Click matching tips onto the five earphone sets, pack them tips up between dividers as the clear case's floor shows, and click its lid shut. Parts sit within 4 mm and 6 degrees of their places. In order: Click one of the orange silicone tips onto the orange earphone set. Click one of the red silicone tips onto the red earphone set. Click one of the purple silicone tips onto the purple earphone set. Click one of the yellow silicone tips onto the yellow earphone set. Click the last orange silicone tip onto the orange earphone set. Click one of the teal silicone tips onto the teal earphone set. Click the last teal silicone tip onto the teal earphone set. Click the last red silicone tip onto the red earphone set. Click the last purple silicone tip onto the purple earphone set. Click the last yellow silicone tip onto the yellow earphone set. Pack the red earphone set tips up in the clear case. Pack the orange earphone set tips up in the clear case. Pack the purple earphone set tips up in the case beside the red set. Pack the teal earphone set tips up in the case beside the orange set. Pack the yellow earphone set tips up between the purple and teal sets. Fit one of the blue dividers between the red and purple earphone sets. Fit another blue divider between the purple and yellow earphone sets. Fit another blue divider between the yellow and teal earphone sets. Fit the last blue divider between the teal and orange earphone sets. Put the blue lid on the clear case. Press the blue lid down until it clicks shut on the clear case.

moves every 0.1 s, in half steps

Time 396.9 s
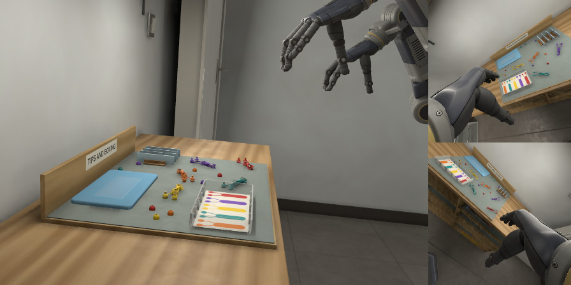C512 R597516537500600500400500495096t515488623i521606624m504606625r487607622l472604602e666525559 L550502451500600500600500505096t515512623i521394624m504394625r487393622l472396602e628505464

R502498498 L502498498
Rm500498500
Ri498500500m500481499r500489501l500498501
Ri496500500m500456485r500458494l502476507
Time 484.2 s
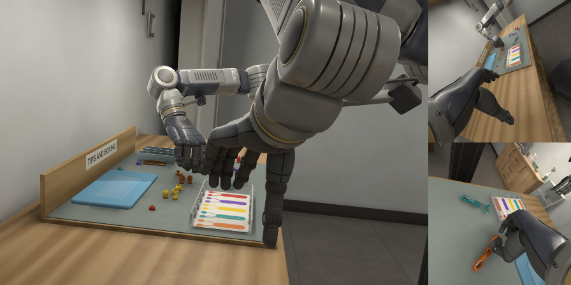C512 R491570483502600497563497422005t517532607i518561608m507543573r490540565l479539559e536516539 L515543363494598519529520407096t515512623i521394624m504394625r487393622l472396602e516469394

R485498489
hold
hold
hold
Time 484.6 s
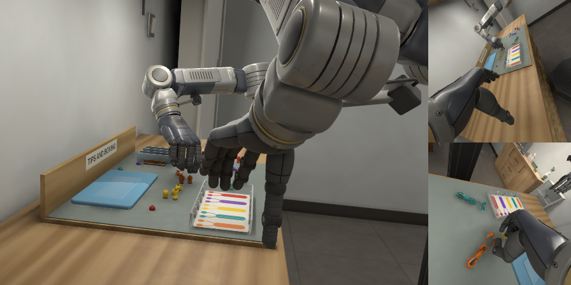C512 R489570482502600497563497422007t517531607i518563608m507543574r490540566l479539560e535516537 L515544363494598519529520407096t515512623i521394624m504394625r487393622l472396602e516469394

hold
hold
hold
R502498500
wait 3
R503500503500510500500t500493501i499507500
R505502505500520500500
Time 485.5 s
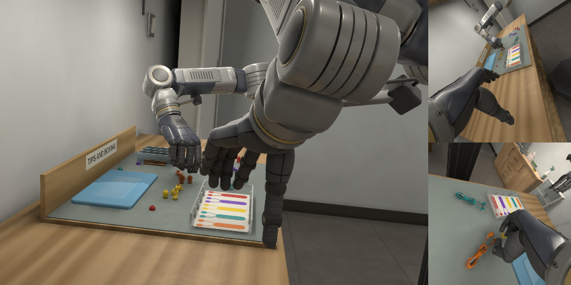C512 R489570482502600497560497420009t517530607i518564608m507543574r490540566l479539560e535516538 L515544363494598519529520407096t515512623i521394624m504394625r487393622l472396602e516469394

R508506506500534500500e524512536
R508508508500546500500t500498499
R508508510500550500500t500500499
R508506508500548500500
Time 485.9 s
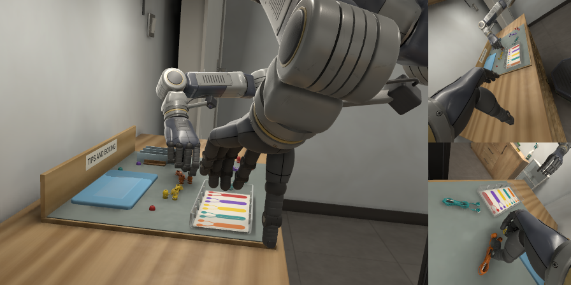C512 R490572484501600497533497406017t517524607i517570608m507543574r490540566l479539560e543520547 L515543363494598519529520407096t515512623i521394624m504394625r487393622l472396602e516469394

R508506506500542500500
R506504507498534500500e530512526
R505506505498522500500e520506518
R505508503500514500500
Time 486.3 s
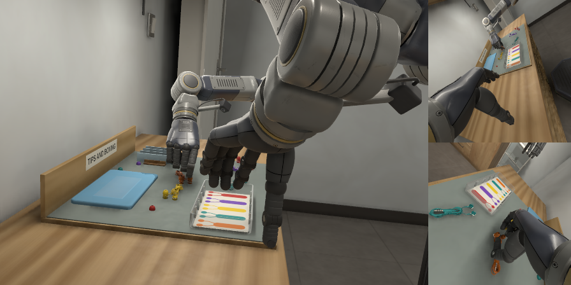C512 R491573485500600496508496400017t517524607i517570608m507543574r490540566l479539560e550523553 L515543363494598519529520407096t515512623i521394624m504394625r487393622l472396602e516469394

R502508502
R501506504
R502504508
R503500512
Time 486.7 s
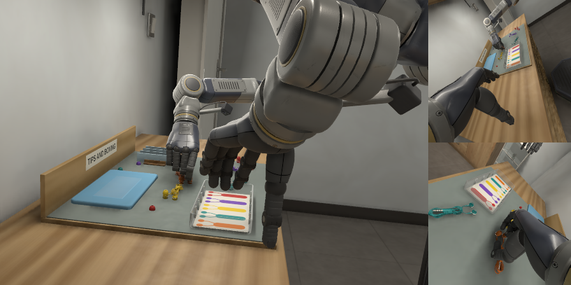C512 R491575486501600497505497400017t517524607i517570608m507543574r490540566l479539560e551524554 L515544363494598519529520407096t515512623i521394624m504394625r487393622l472396602e516469394

R502492510
R501486506
R500488502
R502494500
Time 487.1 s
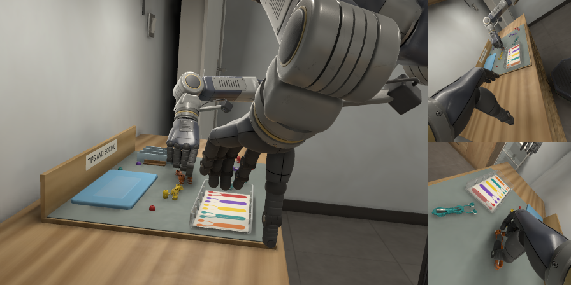C512 R491573487500600497505497400017t517524607i517570608m507543574r490540566l479539560e551523554 L515543363494598519529520407096t515512623i521394624m504394625r487393622l472396602e516469394

hold
hold
R502494498500492502500t500504500i500496500
R501490496500482502500t500505500i500495500
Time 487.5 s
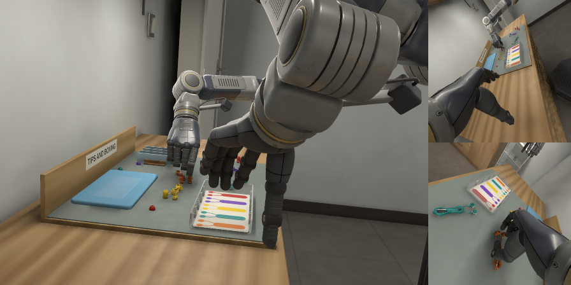C512 R491572487500600497509497400014t517526607i517568608m507543574r490540566l479539560e551523554 L515543363494598519529520407096t515512623i521394624m504394625r487393622l472396602e516469394

R500492492500468500500
R499498488500456500500i500496500
R499500488500450500500e451478454
R499500488500450500500t500501500e452474451
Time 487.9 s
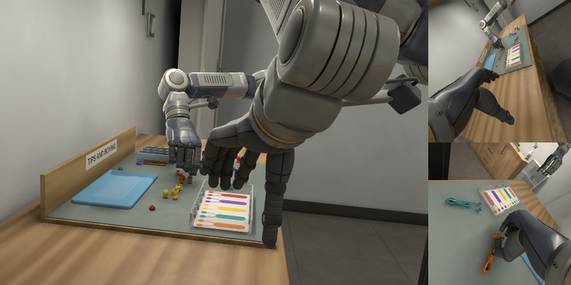C512 R490572484501600497541497409009t517530607i518563608m507543574r490540566l479539560e543520547 L515543363494598519529520407096t515512623i521394624m504394625r487393622l472396602e516469394

R498498490500458500500t500499499i500498499m500500499r500500499l500500499
R500498492500466500500t500501500i500499500m499500500r500500501l501500500
R501498494500476500500t500500499i500499499r500500499l500500499
R502500498500484500500t500501500i500501500m500500501r500500501l500500501
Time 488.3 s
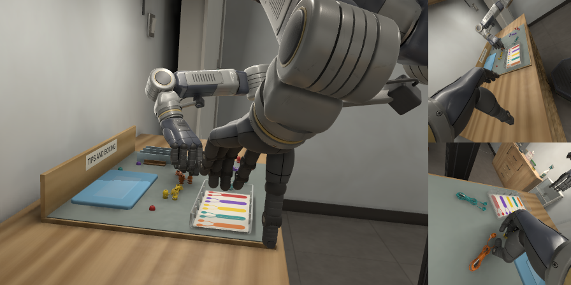C512 R490572482502600497561496421008t517530606i518562607m506543574r490540565l479539559e536517539 L515544363494598519529520407096t515512623i521394624m504394625r487393622l472396602e516469394

R502500500
hold
hold
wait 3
R509500504t500505500i500496500
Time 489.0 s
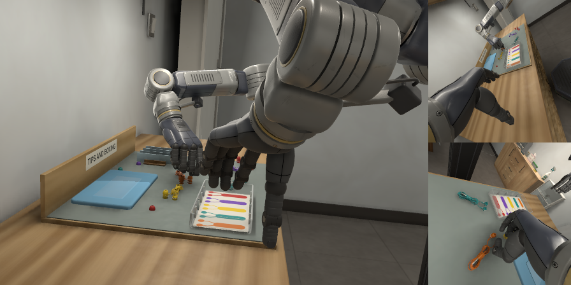C512 R490572482502600497563496422008t517531606i518563607m506543574r490540566l479539560e536516538 L515544363494598519529520407096t515512623i521394624m504394625r487393622l472396602e516469394

R514502507
R512502506i500496500
Ri500495500
hold
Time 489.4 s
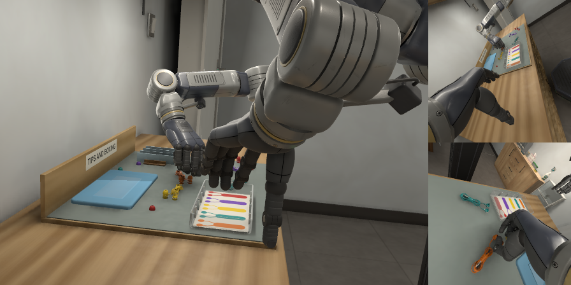C512 R492572483502600497563496422001t517535606i518559608m506543574r490540566l479539560e537517539 L515543363494598519529520407096t515512623i521394624m504394625r487393622l472396602e516469394

Rt500501500i500495500
R502498502t500502500i500495500
Rt500502500
Rt500503500i500496500
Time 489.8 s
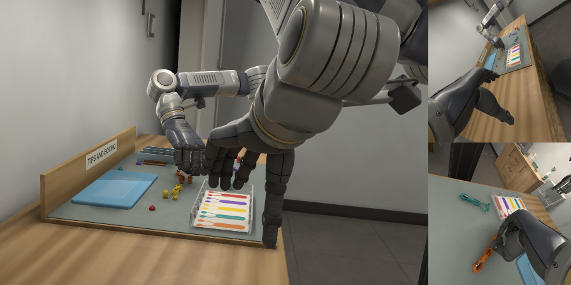C512 R492572483502600497563496422000t517537606i519553608m506543574r490540566l479539560e537517540 L515544363494598519529520407096t515512623i521394624m504394625r487393622l472396602e516469394

Rt500504500
R502500502t500504500
R502508502t500504500
R502514502t501501499i501497498m500500499r500500499l500500499
